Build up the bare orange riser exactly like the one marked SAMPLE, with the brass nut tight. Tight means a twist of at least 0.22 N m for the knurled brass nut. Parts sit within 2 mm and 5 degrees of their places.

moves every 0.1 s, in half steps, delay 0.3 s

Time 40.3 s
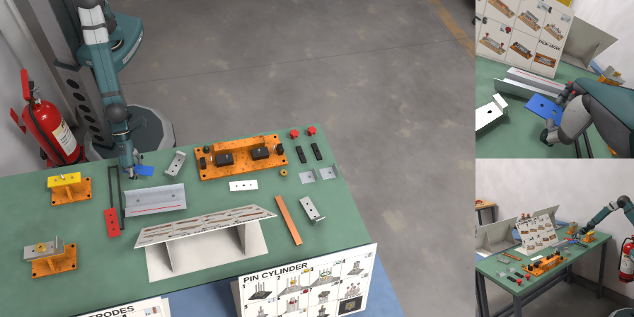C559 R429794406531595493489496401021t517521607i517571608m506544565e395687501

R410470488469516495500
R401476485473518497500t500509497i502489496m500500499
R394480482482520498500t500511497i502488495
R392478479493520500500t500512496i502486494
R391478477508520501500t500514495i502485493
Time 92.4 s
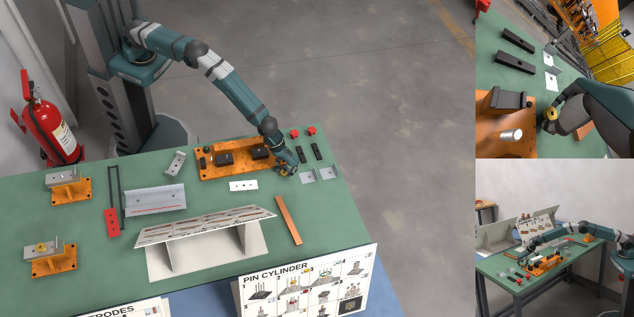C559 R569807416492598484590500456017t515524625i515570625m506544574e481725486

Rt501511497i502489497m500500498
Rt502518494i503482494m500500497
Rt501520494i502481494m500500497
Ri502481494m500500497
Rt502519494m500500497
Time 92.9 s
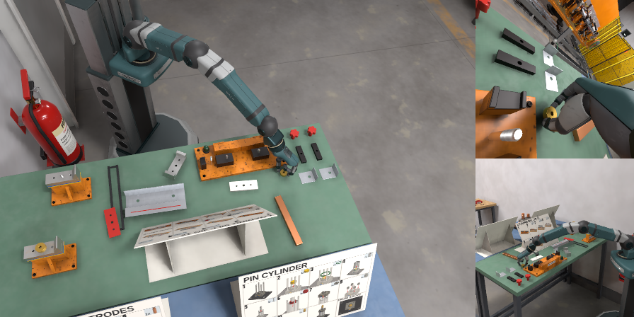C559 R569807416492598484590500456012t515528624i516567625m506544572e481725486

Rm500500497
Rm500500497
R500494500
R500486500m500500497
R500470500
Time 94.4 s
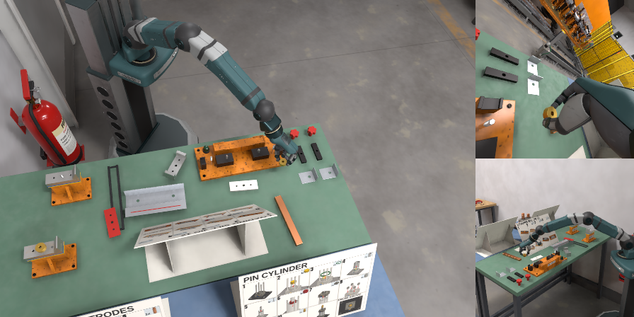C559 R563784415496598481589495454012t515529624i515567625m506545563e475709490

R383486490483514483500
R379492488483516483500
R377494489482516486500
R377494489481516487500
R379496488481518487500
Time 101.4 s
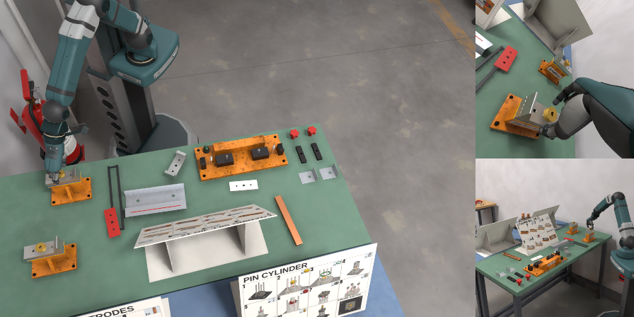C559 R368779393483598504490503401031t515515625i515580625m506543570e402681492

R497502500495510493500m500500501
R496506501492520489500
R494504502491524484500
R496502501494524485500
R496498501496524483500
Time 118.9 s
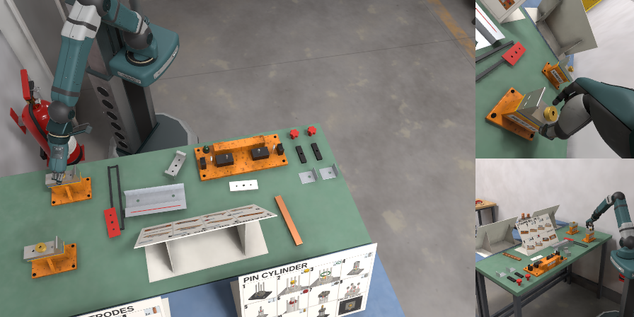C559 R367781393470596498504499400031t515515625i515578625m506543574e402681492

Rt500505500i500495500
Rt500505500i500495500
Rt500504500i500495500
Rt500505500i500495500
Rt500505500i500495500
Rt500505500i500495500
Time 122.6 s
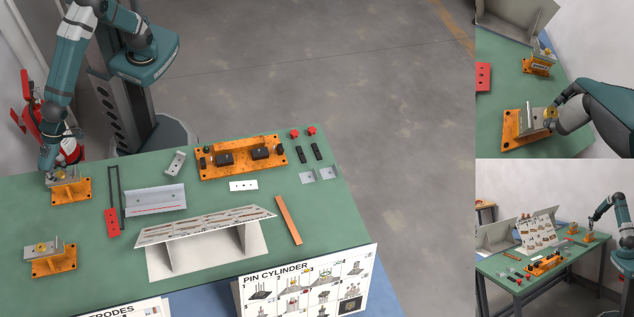C559 R367781393508600496453500412012t513528624i516565625m507545563e400682492

R491502511486530483500
R491502511486528483500t510535485
R492502513486528483500
R492502513486526483500
R492502513484526484500
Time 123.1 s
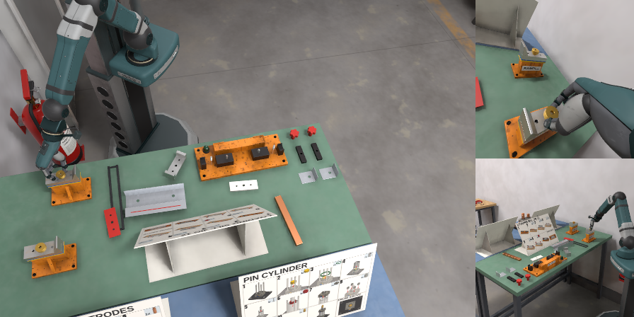C559 R367781393520596482433500425012t512529624i516566626m507545563e400681494

R493502515482524486500
R494502512486518488500
R494502512494510495500
hold
hold
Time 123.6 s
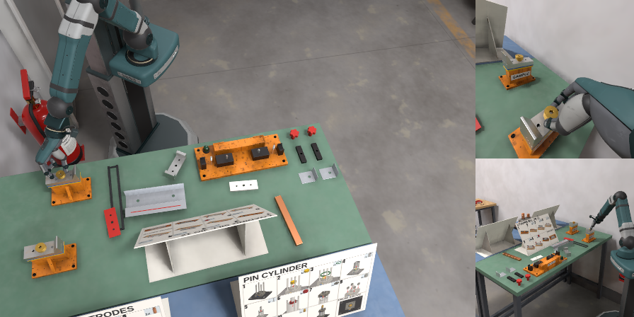C559 R366781393527589463419500441012t512529624i516566626m507545563e400680495

hold
R501500502493508493500
R501502502485516489500
R503502500479518488500
R503502500480516490500
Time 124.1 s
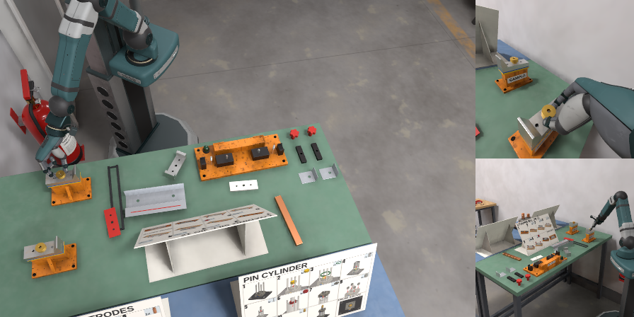C559 R366781394527588461418500443011t515529624i515565626m507545563e400679496

R503502500487510492500
R502502499t511533485
hold
hold
Rt506517495i503481494
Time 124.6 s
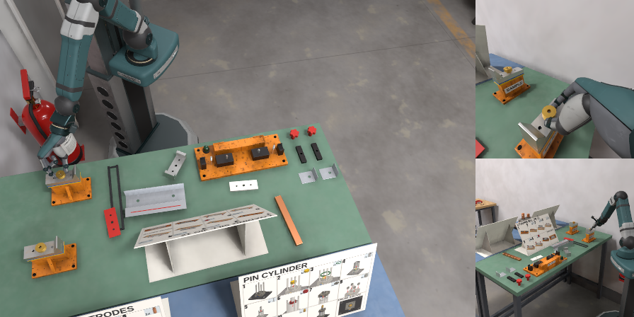C559 R366781394529579446412500453011t512530624i515566626m507545563e400679496

R502502496t500499500i500499500
Rt500498500i500502500
Rt501496500i500503500
R500500497t502490500i500508499m500499503
R500492497t503478500i501519499m500499506
R500472500t503483500i501514499
R500454500t502491501i501507500m499500506
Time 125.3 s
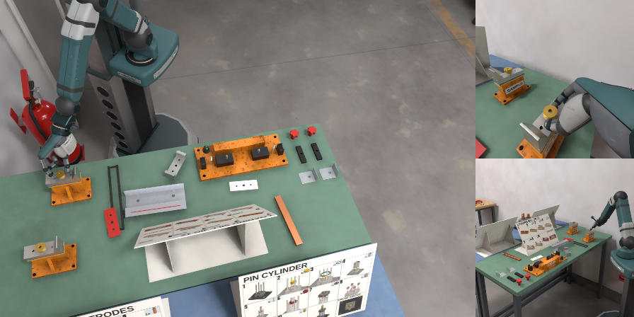C559 R367781394529579446411500454015t512527624i515570626m507545563e400679496

R501438502498500501500m499500505
R502432506498498504500m500499505
R505432514498492514500i499499500
R509438523498486521500
R515446531495482528500i500499500
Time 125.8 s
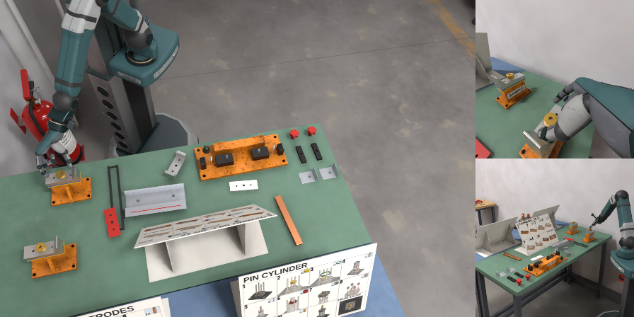C559 R367773394529579445411500454040t515509625i516585626m506544571e402677500

R517452534493482532500
R518456536494482533500
R517458534494482533500
R519462533496484532500
R516466530496486530500
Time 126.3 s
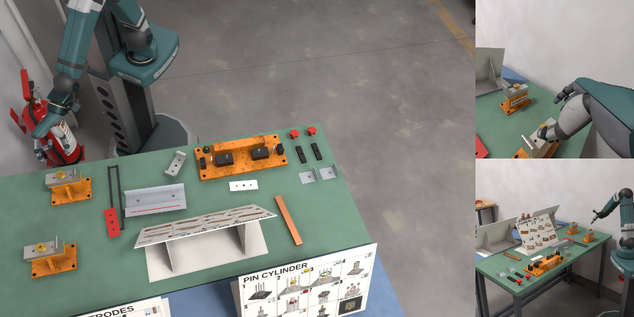C559 R368758400519581445419481444039t515509625i515584626m507543574e408671513

R510480517498492518500
R503492505
R502500499500500500500
hold
hold
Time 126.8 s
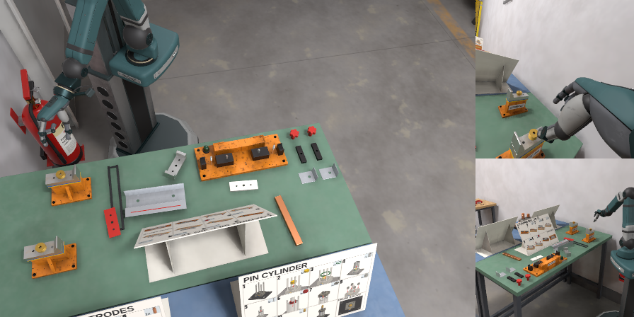C559 R371749408505582443435460436039t515509625i515584626m507543574e413667524

hold
hold
hold
hold
hold
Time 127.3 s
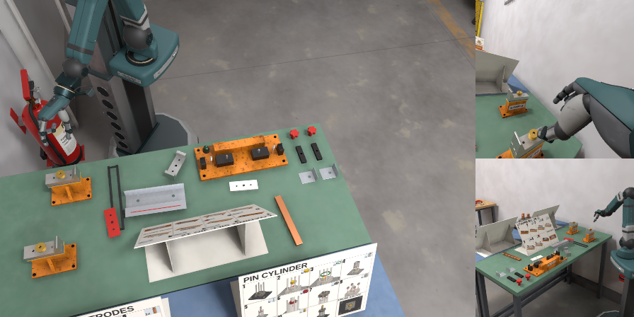C559 R372749408505582443435460436039t515509625i515584626m507543574e413667524

hold
hold
hold
hold
hold
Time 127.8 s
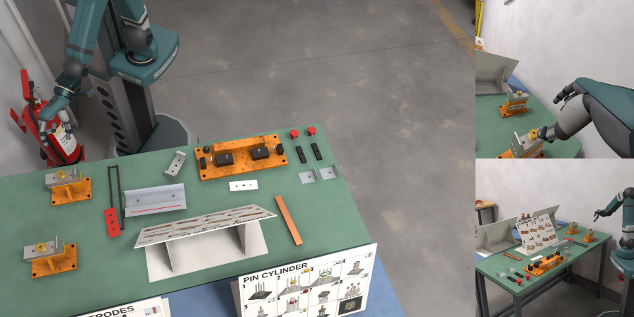C559 R372749408505582443435460436039t515509625i515584626m507543574e413667524

done
